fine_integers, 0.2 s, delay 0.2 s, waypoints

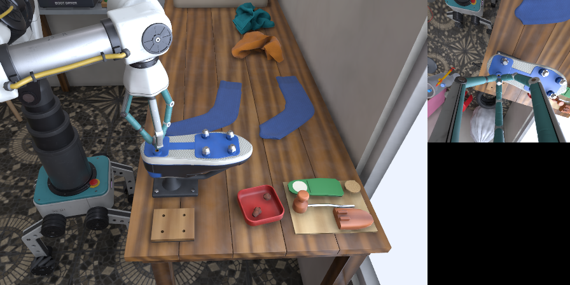R 373 -455 191, 0 0 -100, 94 -33 0, 11, tips 0 -11 198, 10 6 198, -11 7 198. Base. Camera 384 -1011 710, 16 70 -70, 98 -21 1
37335,-45467,19119,-25647,-18115,-83,1118,0,-1076,19809,1006,614,19836,-1137,715,19831,0,0,0

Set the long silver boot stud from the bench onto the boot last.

37204,-45425,17961,-25708,-18024,-62,1028,0,746,19115,-1269,-750,18700,1150,-659,18788,1,39,0
